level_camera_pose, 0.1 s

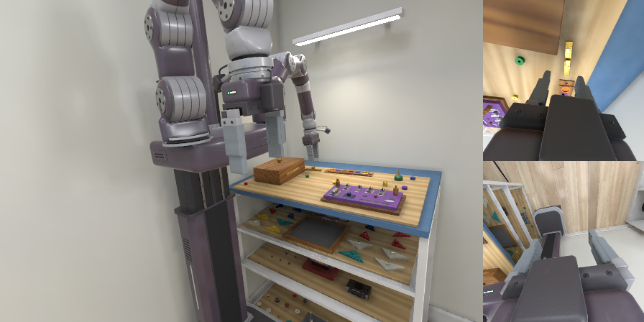R 20 90 384, 0 100 0, -65 0 -76, 94. L 358 316 1234, 8 100 -5, 66 -1 75, 50. Base. Camera 405, -3 23 97, 99 11 0
R505522346500600500435500424094 L590579558508600495566499575050 B500500500

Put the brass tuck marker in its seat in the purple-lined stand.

L589584562509599495556500583050
